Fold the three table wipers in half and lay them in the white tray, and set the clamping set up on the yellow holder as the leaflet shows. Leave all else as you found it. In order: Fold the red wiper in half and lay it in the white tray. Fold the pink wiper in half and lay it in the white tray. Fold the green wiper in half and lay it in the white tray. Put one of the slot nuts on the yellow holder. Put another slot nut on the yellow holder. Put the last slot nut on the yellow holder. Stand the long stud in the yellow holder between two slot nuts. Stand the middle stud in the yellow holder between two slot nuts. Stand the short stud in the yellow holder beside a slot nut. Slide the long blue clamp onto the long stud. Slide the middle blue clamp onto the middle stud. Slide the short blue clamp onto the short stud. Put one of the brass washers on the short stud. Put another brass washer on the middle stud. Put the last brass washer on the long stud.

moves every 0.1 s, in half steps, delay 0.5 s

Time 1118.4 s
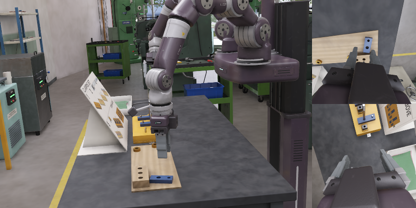C514 R490574707493588452400493501094e533473707 L496601508500600501478501402040e529488534

hold
hold
hold
hold
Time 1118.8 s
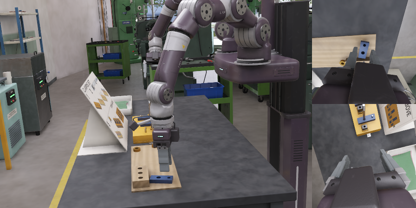C514 R490574707493588452400493501094e533473707 L496610505501600500481501402040e527497531

hold
hold
hold
L501498502
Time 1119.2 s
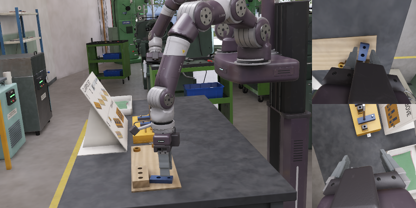C514 R490574707493588452400493501094e533473707 L497613505501600500481500402040e527499531

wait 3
L503504500501498502500
L503510500
L506514501
L506518501
L504520499
L503520500
L503516500
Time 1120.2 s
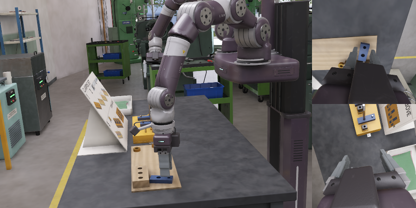C514 R490574707493588452400493501094e533473707 L497614505500600500482501402040e527499531

L503512500
hold
L500500500
L500498500498500501492
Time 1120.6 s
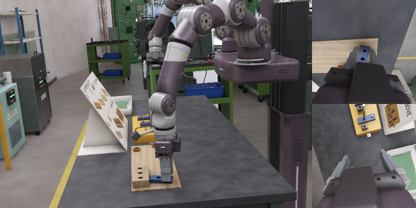C514 R490574707493588452400493501094e533473707 L497618505500600501482501402040e527502530

hold
L501498502500500500492
hold
L503498500500500500492
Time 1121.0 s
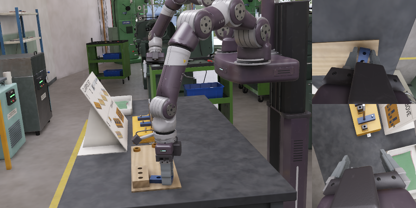C514 R490574707493588452400493501094e533473707 L497621505500600501482501402040e526505530

hold
hold
hold
L503492500
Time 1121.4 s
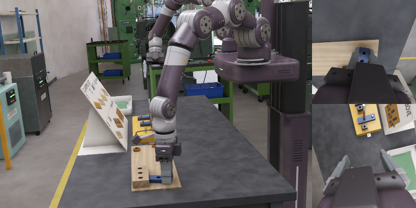C514 R490574707493588452400493501094e533473707 L497621505500600500482500402030e526505530

L503486500
L503476500
L504470502
L504462502
L506458501
L506456501
L504456502500502500500
L504456507500514500500
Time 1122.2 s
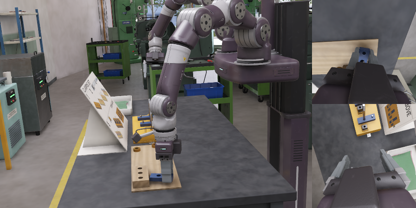C514 R490574707493588452400493501094e533473707 L497618505500600500482500402030e527503530

L503458513501528502500
L499462521501536502500
L497468528502538499500
L497474534502538499500
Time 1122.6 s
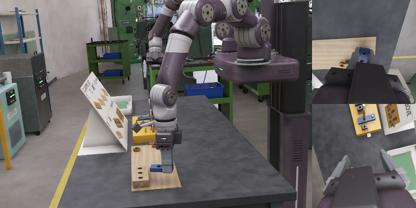C514 R490574707493588452400493501094e533473707 L498610505500600500482500402030e528496531

L494480536500538500500
L493486539500538500500
L495490541501538502500
L493492542501538502500
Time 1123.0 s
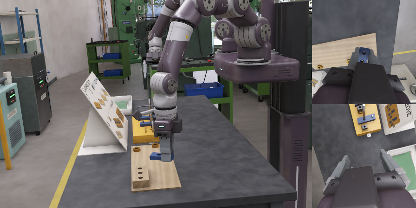C514 R490574707493588452400493501094e533473707 L498602508499600500465500406030e530488533

L493494542500538500500
L492494540500538500500
L492496540501538502500
L492496540501538502500
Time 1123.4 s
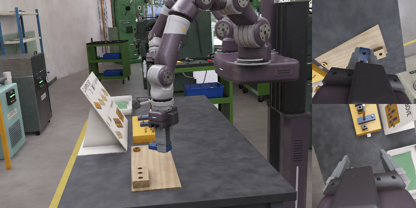C514 R490574707493588452400493501094e533473707 L497598515500600500441500420030e529483538

L493496542501538502500
L495496541502536499500
L493496539502538499500
L492494540501538502500
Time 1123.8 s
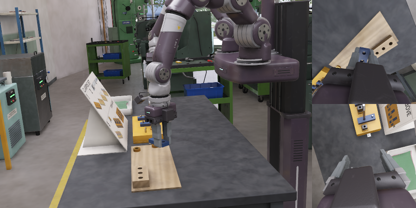C514 R490574707493588452400493501094e533473707 L495597524500600500420500440030e527481544

L492494540501538502500
L493496542500538500500
L493498542500538500500
L492496540501538502500
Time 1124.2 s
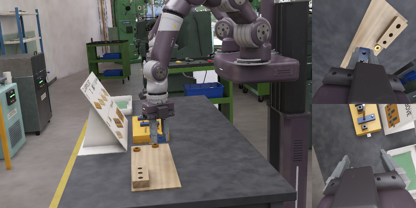C514 R490574707493588452400493501094e533473707 L493597533500600500407500464030e525480549

L493496539501538502500
L493496539501538502500
L492496540500538500500
L492494540502538499500
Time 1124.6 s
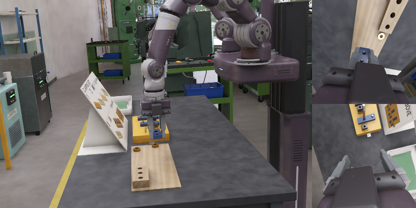C514 R490574707493588452400493501094e533473707 L490597541500600500400500492030e524479554

L492496540502536499500
L492496540501538502500
L493496539501538502500
L493496539501538502500
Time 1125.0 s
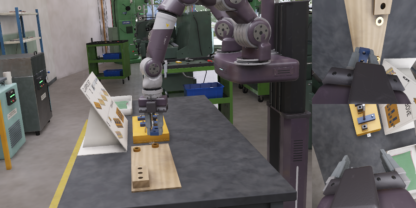C514 R490574707493588452400493501094e533473707 L489596550499600500402499520030e522479560

L492496540500538500500
L492496540500538500500
L492496540500538500500
L493496539503538500500
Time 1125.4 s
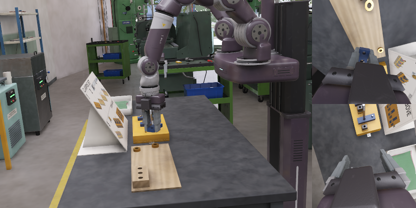C514 R490574707493588452400493501094e533473707 L486596559500600500411500546030e521478566

L493496539503538500500
L493496539500538500500
L495496541500538500500
L495496541501536502500
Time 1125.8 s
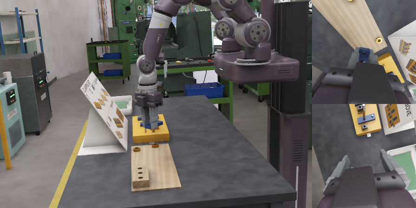C514 R490574707493588452400493501094e533473707 L484596568499600500428500569030e520478571

L495496541501536502500
L496496539500538500500
L496496539502538499500
L496496539502530499500
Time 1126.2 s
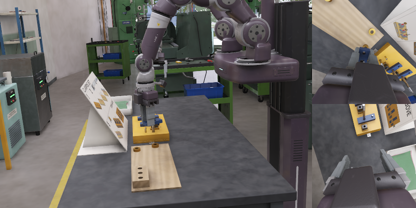C514 R490574707493588452400493501094e533473707 L482595576500600500451500587030e519479577

L499496540500522500500
L499496540501512502500
L500498541
L499498540
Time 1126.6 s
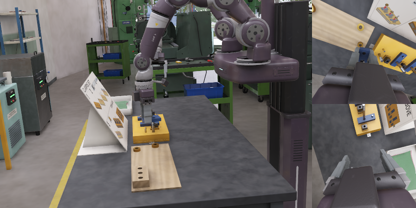C514 R490574707493588452400493501094e533473707 L481595585499600500476500597030e519479582

L501500538500500500500
L502500540
L501502538
L500508528
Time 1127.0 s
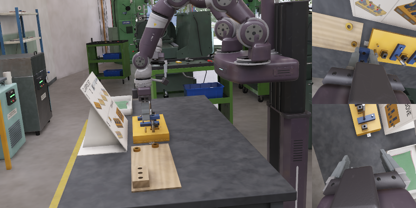C514 R490574707493588452400493501094e533473707 L480595594499600501493499600030e519480588

L501514517
L502516506
L503512500
hold
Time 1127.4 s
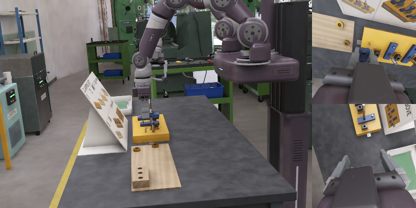C514 R490574707493588452400493501094e533473707 L479595603499600501493499600030e519481593

hold
L502498499
hold
hold
